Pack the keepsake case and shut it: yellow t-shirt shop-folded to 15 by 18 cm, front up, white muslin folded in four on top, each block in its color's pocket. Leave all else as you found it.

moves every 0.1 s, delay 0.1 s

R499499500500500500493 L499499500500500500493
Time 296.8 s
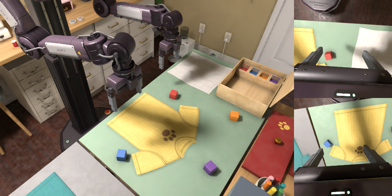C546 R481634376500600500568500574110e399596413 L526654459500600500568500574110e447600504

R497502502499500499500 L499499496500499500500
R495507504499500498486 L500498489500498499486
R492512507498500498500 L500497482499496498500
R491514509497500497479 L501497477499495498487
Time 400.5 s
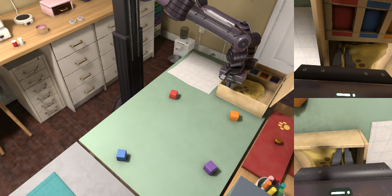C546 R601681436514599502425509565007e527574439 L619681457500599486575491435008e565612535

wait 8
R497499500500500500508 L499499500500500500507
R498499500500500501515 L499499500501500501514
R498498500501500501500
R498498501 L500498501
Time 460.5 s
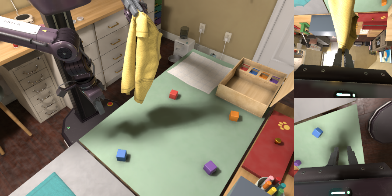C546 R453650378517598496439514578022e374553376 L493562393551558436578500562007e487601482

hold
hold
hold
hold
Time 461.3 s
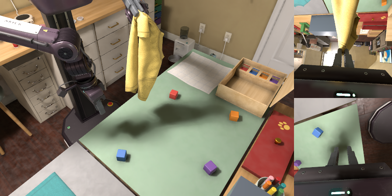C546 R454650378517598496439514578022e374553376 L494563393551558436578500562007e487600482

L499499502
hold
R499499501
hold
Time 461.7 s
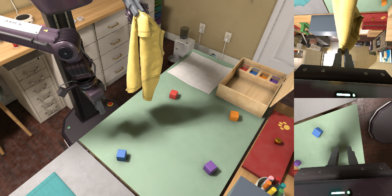C546 R454650379517598496439514578022e374553376 L494563394551558436578500562007e487600482

hold
hold
hold
hold
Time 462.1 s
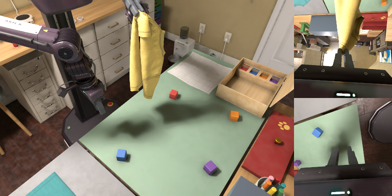C546 R454650378517598496439514578022e374553376 L494563394551558436578500562007e487600482

hold
hold
hold
hold
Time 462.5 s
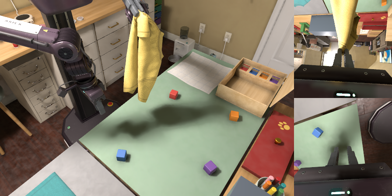C546 R454650378517598496439514578022e374553376 L494563394551558436578500562007e487600482

hold
hold
hold
hold
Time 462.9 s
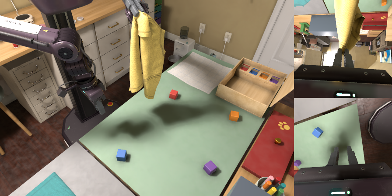C546 R454650378517598496439514578022e374553376 L494563394551558436578500562007e487600482

hold
hold
hold
hold
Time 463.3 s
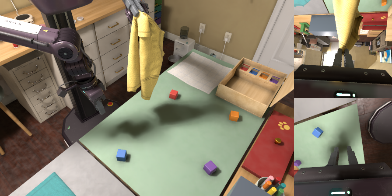C546 R454650378517598496439514578022e374553376 L494563394551558436578500562007e487600482

hold
hold
hold
hold
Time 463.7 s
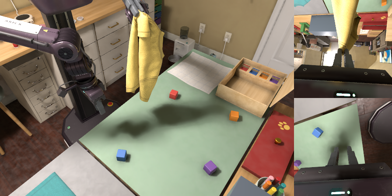C546 R454650378517598496439514578022e374553376 L494563394551558436578500562007e487600482

hold
hold
hold
hold
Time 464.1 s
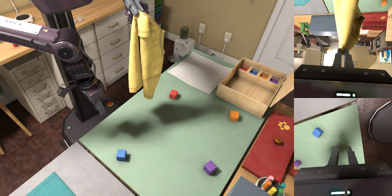C546 R454650378517598496439514578022e374553376 L494563394551558436578500562007e487600482

hold
hold
hold
hold
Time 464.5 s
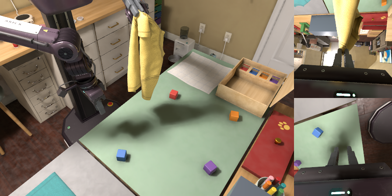C546 R454650378517598496439514578022e374553376 L494563394551558436578500562007e487600482

hold
hold
hold
hold
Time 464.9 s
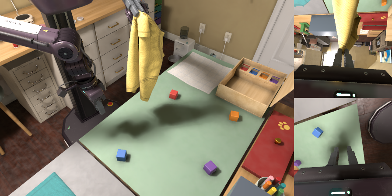C546 R454650378517598496439514578022e374553376 L494563394551558436578500562007e487600482

hold
hold
hold
hold
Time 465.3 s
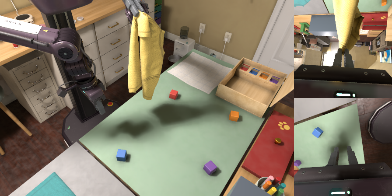C546 R454650378517598496439514578022e374553376 L494563394551558436578500562007e487600482

hold
hold
hold
hold
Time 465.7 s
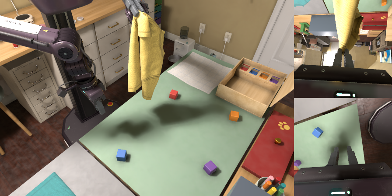C546 R454650378517598496439514578022e374553376 L494563394551558436578500562007e487600482

hold
hold
hold
hold
R498499497501503500500 L497503499
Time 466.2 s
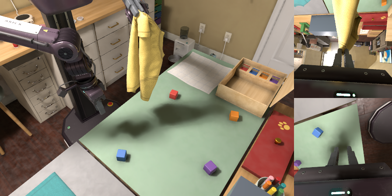C546 R454650378517598496439514578022e374553376 L494563394551558436578500562007e487600482

R496499493502506500503 L494507496501500501500
R495499489502508500500 L491510494502500502500
R495499487502510500500 L489512493503499502500
R494499486503511500500 L489515493503499502500
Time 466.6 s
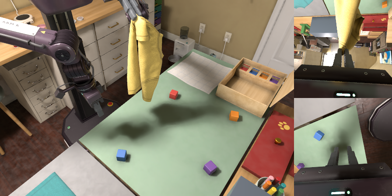C546 R453650375517599497445512583022e372553376 L491565392550559437578500562007e487600481

R494500484504512501504 L489518494503500503500
R494500483504514501500 L489520494503500503500
R494499484504515500500 L489520494503500503500
R495498484503515500500 L489521494503500503500
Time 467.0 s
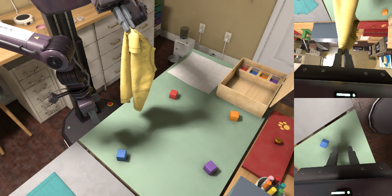C546 R450650368516599499461507592026e371554376 L487573388548564441578500563007e486600481

R496499485503515500500 L488522494504500504500
R497500486503515500500 L490522496504500504500
R498499488502515500504 L492523498504500503500
R500499491502514500500 L494522500503500503500
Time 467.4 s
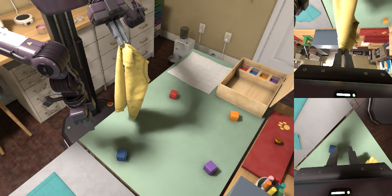C546 R448650360516599501484502599026e369555376 L482583385545570445578500563007e483602480

R502499493501513500500 L495521502503500503500
R504499496500512500500 L497521504504500503500
R504500498500512500500e511500500 L499521505504500503500
R505501499500513500500e510500501 L502521508503501503500
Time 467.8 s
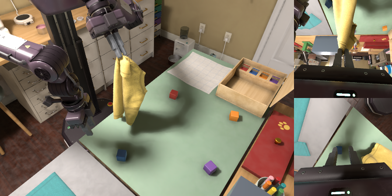C546 R449650356516599499504500600030e370557376 L480593385542575449577500563007e481605482

R506500498500513500500e509505502 L503522510503502503500
R506501500500513500500e509506502 L504523512504502503500
R506502501499513500503e512504501 L505523512504501503500
R506502500499513500500 L506522513503501503500
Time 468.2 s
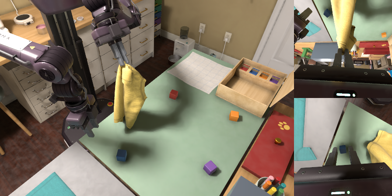C546 R451651355515599497524499597030e373558376 L481603388537580452579500562007e478609488

R507502500500512500500 L506520514503501503500
R507503502500512500500 L507520516503500502500
R507503503500511500500 L508521518503500502500
R506503503500510500500 L510521522503500502500
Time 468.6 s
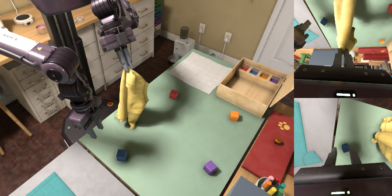C546 R454653355514599494542500591033e376559377 L483613393533583456579500561007e475614494

R506503504500509500500 L511520524503500502500
R506503504499508500500 L512519526503500502500
R507504505499506500500 L513518526502500502500
R508504507500505500500 L512517525502499502500
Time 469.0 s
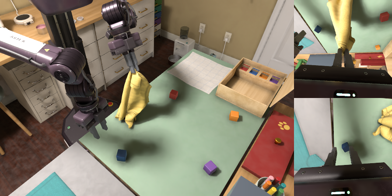C546 R457655356513599491554500584033e380561378 L488622403531586460580500561007e472619505

R509504509500504500500 L512515524503499502500
R510505510500504500500 L512513522503500502500
R512507513500504500500 L512513521502500502500
R514508515500503500500 L512512522502499501500
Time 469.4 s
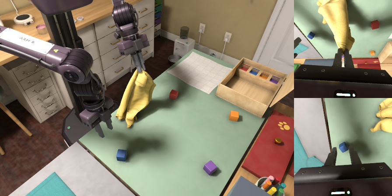C546 R461657359513599491560500580033e384563379 L494629413528589463579500561007e467621513

R516508517500503500500 L512511523502499501500
R517507518500503500500 L513511523503499502500
R516507518500503500500 L513511522503499502500
R515507517499503500500 L511510520502499501500
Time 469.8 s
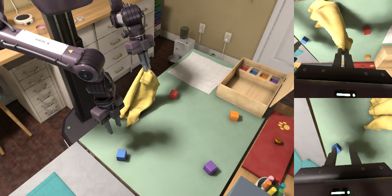C546 R468661366512599490564500577033e391567382 L500635422526591467579500562007e461623519

R514506516499502500500 L510508518502499501500
R512505514500502500500 L509507516502499501500
R510505511e513500509 L507505513501499501500
R507503509 L505504510501499501500
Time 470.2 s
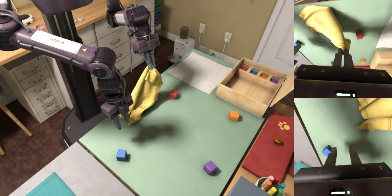C546 R475664372511599489567500574033e398569386 L505639430524592470578500563007e456624522

R504501506 L503502506
hold
R499500501500501499500 L499499501
L499499501
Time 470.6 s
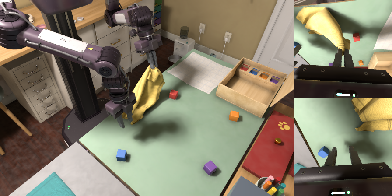C546 R477665375511599490567500574033e401569388 L507640433524593471577500563007e454623523

R499499501500500500500
hold
hold
hold
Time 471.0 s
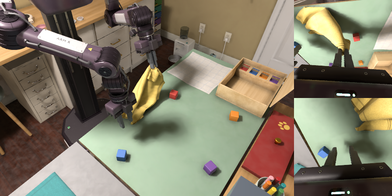C546 R478665375511599490568500574033e401569388 L507640433524593471577500564007e454623523

hold
R498499500
L499499500
hold
hold
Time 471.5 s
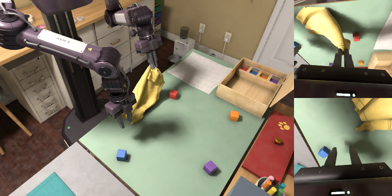C546 R477665374511599490568500574033e401569388 L507640433524593471577500564007e454623523

hold
R501501506
R503503512
R506505517
R507507519
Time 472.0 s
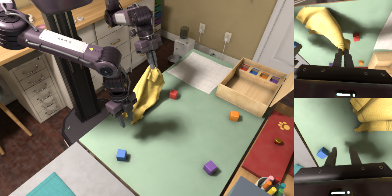C546 R478666377511599490568500574033e401570389 L506640433524593471577500564007e454623523

R508508520500500501500 L499500501
R508509522501500501503
R508510522
R507510519
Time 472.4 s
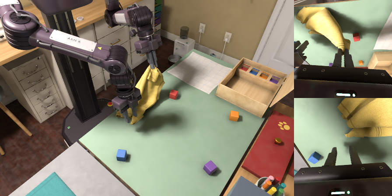C546 R482670385510599490568500574033e406573393 L507640433524593471577500564007e455623523

R505510517
R504510514
R503511510
R501513508
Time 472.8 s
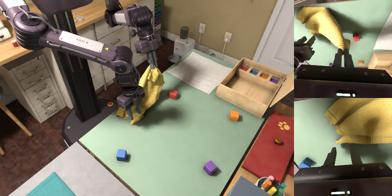C546 R485675392510599490568500574036e410576398 L507640433524593471577500564007e455623523

R500514507 L499499500
R501514507
R501514506
R500512505
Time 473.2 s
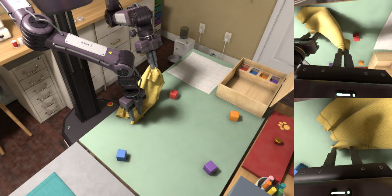C546 R486681396510599491568500574036e412580402 L507640433524593471577500564007e455623523

R499509504500500500497
R499506503
hold
hold
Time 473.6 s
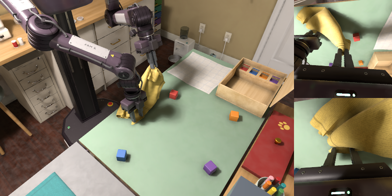C546 R487685397510599491568500574034e414582405 L506640433524593471577500564007e455623523

R498503500500500500494
hold
hold
hold
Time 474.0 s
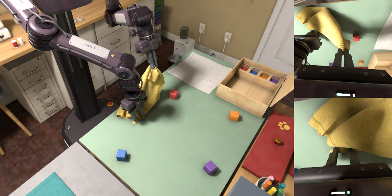C546 R487685397511599491567499574028e414582405 L506640433524593471577500564007e455623523

R497503500499500501492
hold
R496503499
hold
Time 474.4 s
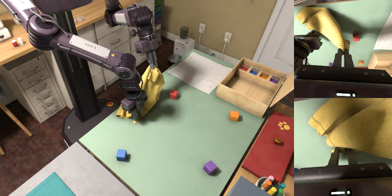C546 R488685398510599491567500574021e414582405 L507640433524593471577500564007e455623523

R496503499500500500493
hold
hold
hold
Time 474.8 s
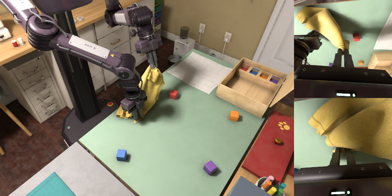C546 R488685397511599491567499574015e414582405 L507640433524593471577500564007e455623523

R497503499500500501494
hold
hold
hold
